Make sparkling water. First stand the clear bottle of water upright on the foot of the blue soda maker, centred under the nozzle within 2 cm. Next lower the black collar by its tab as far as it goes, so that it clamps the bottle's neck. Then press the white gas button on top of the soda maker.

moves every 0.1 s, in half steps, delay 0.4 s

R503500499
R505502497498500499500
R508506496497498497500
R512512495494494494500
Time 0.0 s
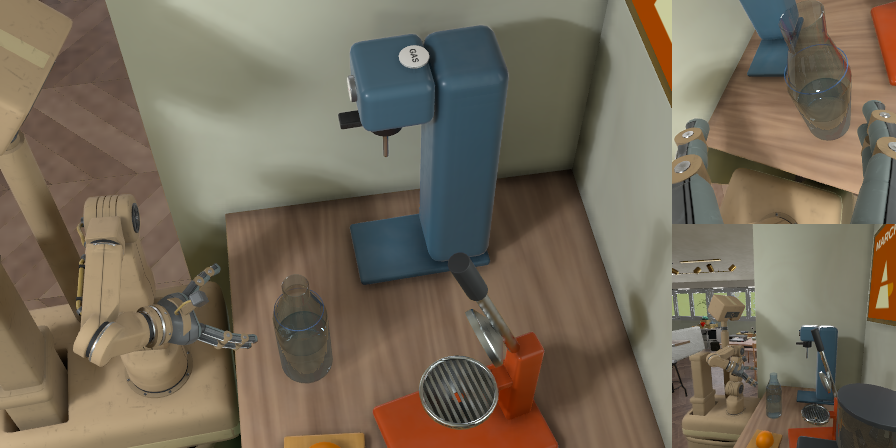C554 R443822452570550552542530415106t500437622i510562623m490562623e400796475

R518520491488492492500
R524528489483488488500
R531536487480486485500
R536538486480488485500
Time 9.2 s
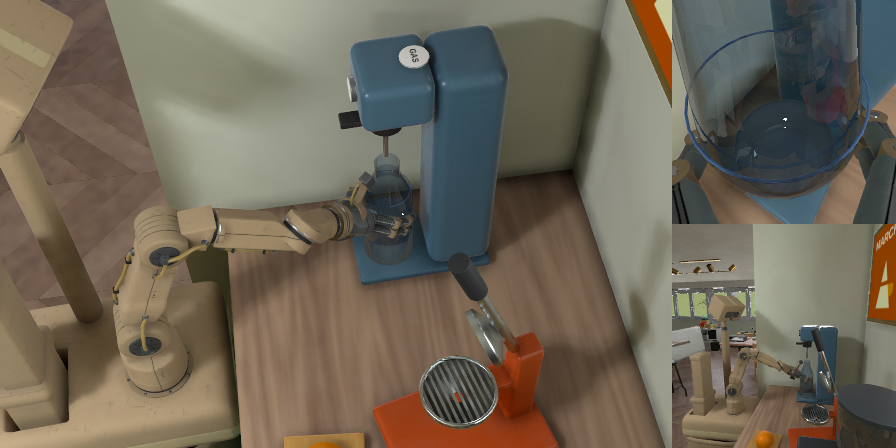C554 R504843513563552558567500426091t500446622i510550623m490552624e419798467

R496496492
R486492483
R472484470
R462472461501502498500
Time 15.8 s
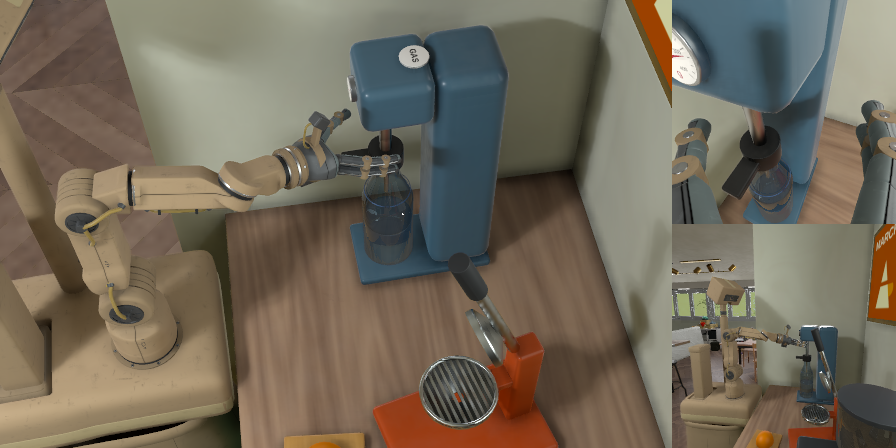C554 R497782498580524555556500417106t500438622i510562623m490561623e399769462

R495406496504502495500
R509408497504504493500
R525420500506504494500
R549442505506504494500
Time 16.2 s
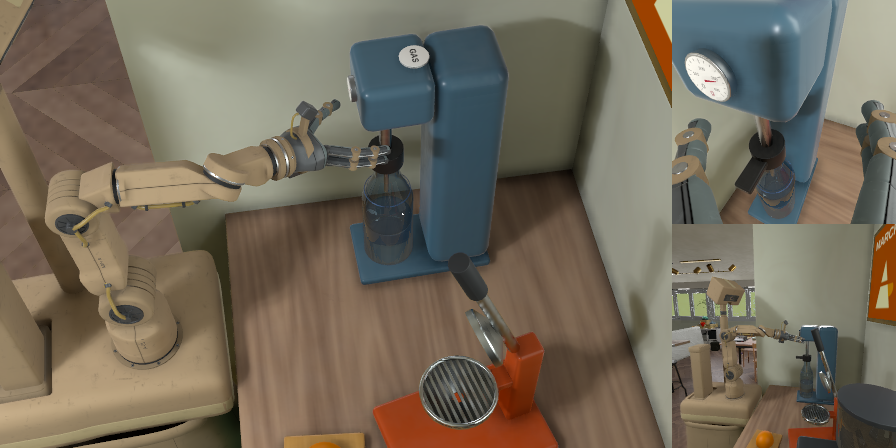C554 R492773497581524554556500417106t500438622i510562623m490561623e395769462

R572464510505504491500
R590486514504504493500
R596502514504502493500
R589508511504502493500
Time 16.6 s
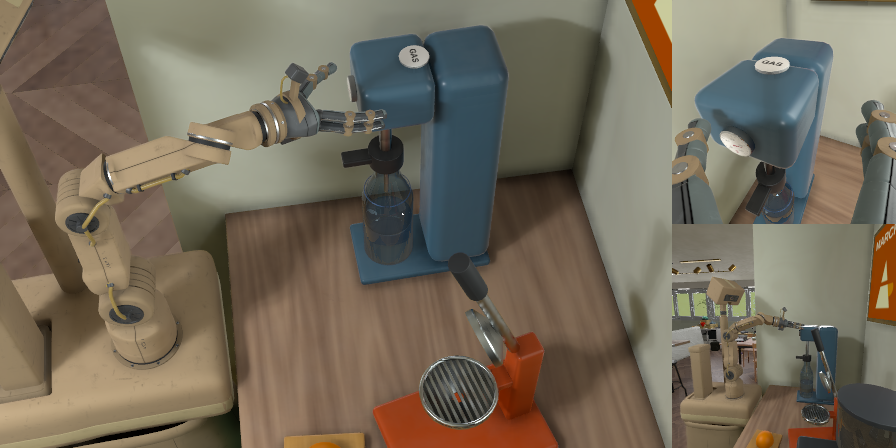C554 R493754497583519553554500416106t500438622i510562623m490561623e400769463

R571512508504502495500
R545520504503502497500
R523526501
R509524499
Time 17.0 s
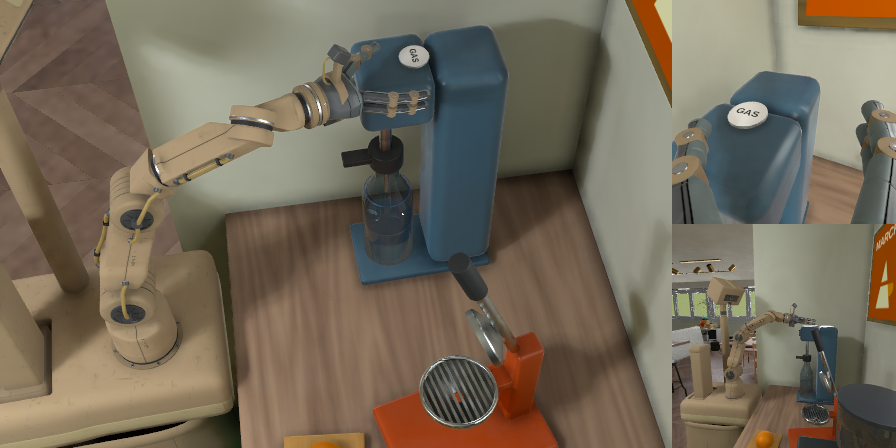C554 R510750499585514551552500414106t500438622i510562623m490561623e419772465

R503518497
R501516496
R501516496
hold
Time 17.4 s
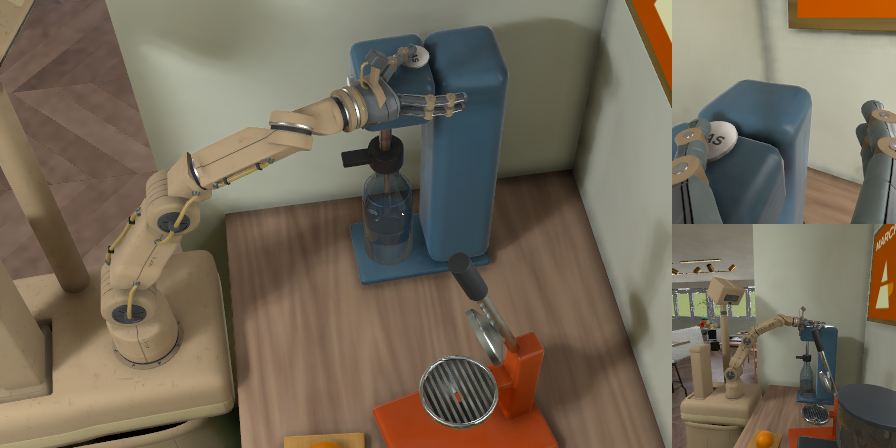C554 R521754501586511550551500414106t500438622i510562623m490561623e427775466

R505512497
Rt500499500
Rt500499500
R505508497t500497499i500501500m500502500
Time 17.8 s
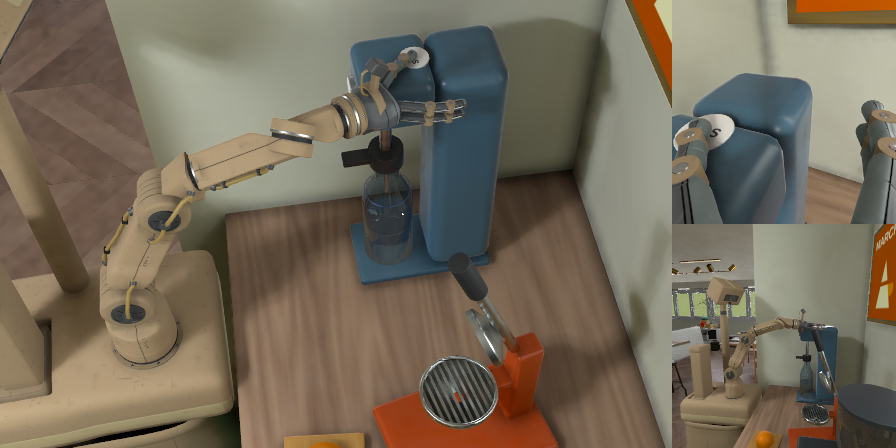C554 R521756501586510550550502413106t500438623i510562623m490561623e425774466

R503500499
R499490496t500497499
R490472491
R478456485
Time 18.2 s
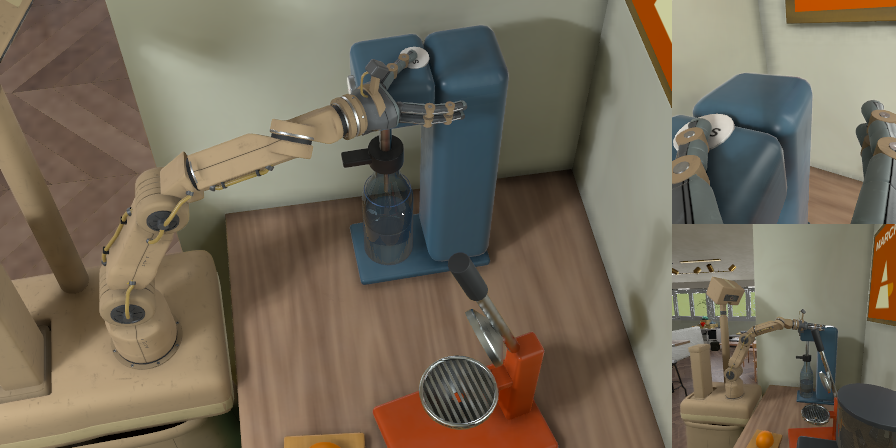C554 R521756501586510550550503413106t500438623i510562623m490561623e425774466

R458456472
R445466462t500501500
R434476458
R432480458
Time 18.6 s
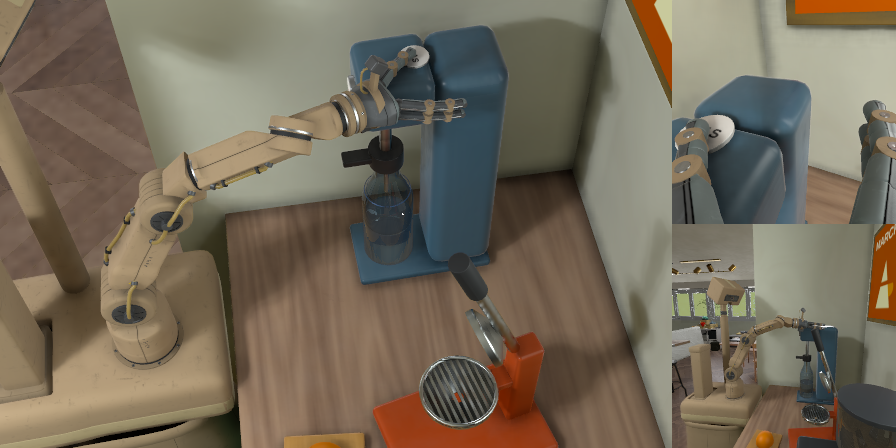C554 R520754500586511550550501413106t500436622i510563623m490563623e426775466

R439484460
R450488465
R466492475
R482496484
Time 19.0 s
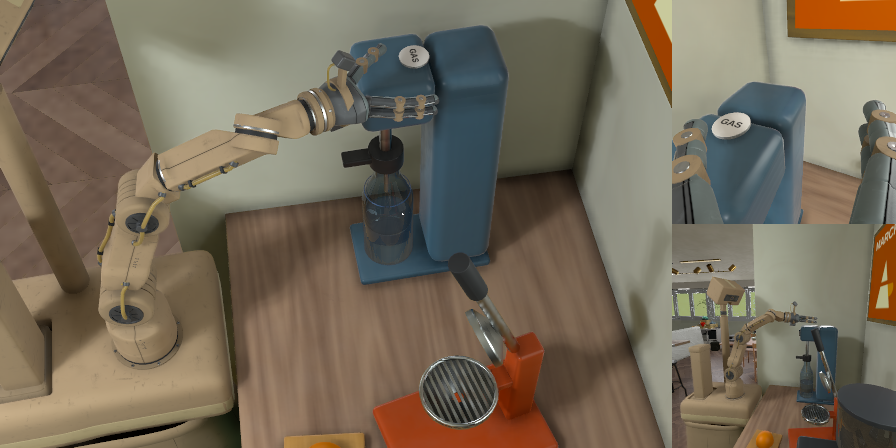C554 R508746493586511550550500414106t500436622i510563623m490563623e416771463

R494500492
R501500496
hold
hold
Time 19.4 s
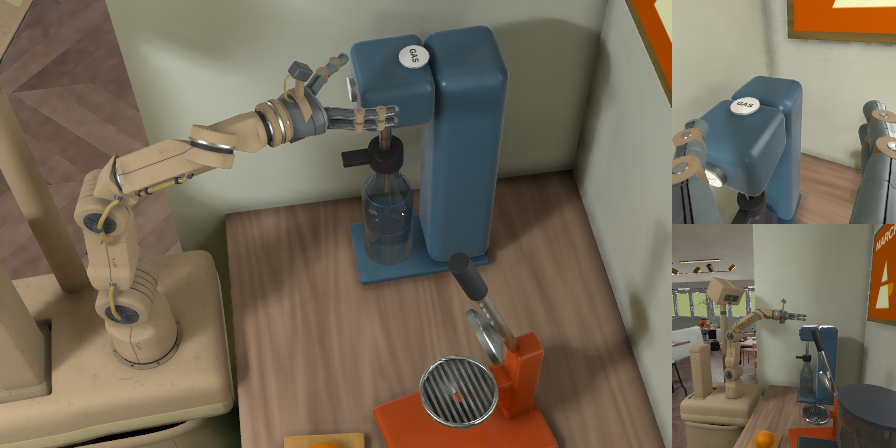C554 R496743487586510550550500414106t500436622i510563623m490563623e406769462

hold
hold
hold
hold
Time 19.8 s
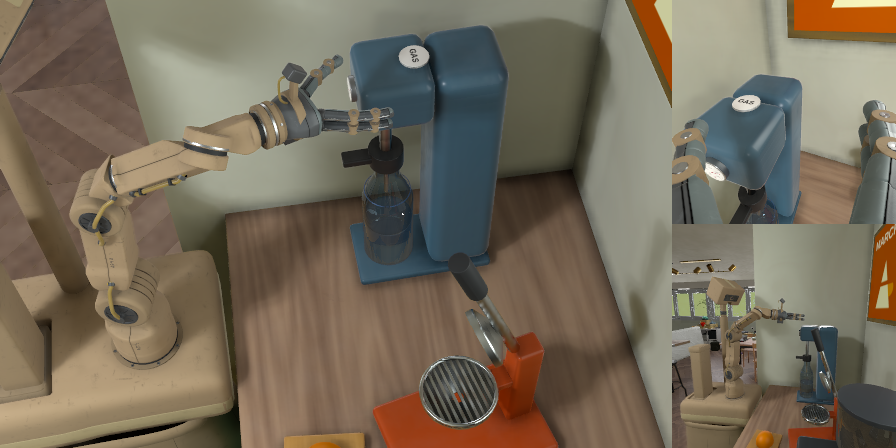C554 R495743486586511550550500414106t500436622i510563623m490563623e405769462

hold
hold
hold
hold
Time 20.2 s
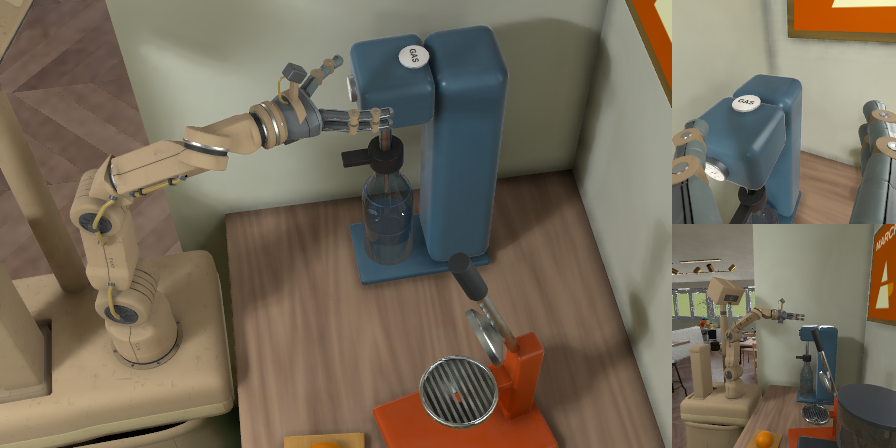C554 R495743486586511550550500414106t500436622i510563623m490563623e405769462

hold
hold
hold
hold
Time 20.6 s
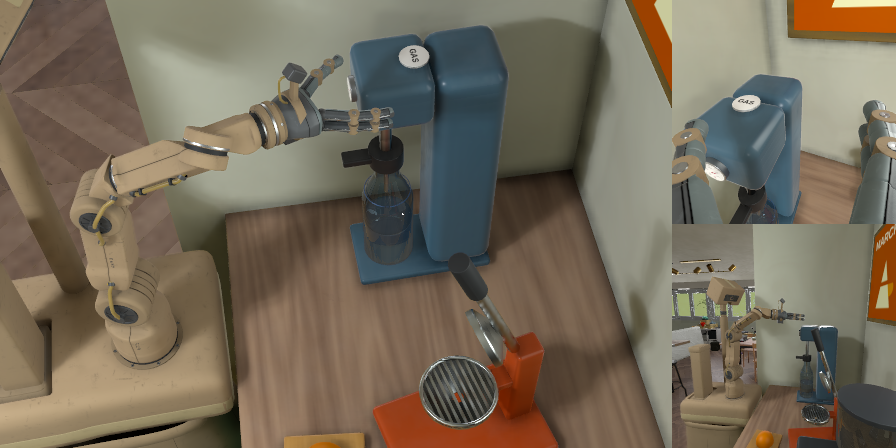C554 R495743486586511550550500414106t500436622i510563623m490563623e405769462

done
